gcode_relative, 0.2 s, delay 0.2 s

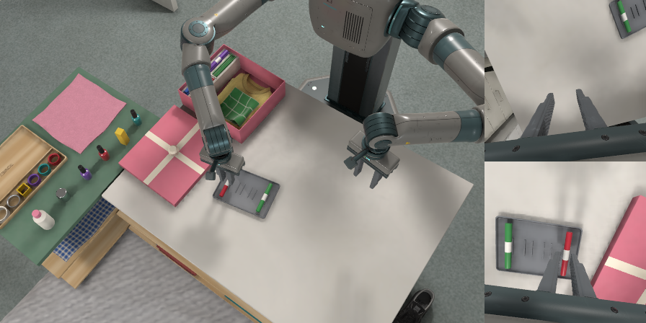R 728 -44 47, -1 0 -100, 18 -98 0, 21. L 558 339 212, 0 0 -100, -15 -99 0, 46. Base. Camera 1190 505 1527, -32 -33 -89, -59 80 -8

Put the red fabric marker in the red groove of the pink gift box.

T1 G91 G1 X0.0 Y0.0 Z-1.8
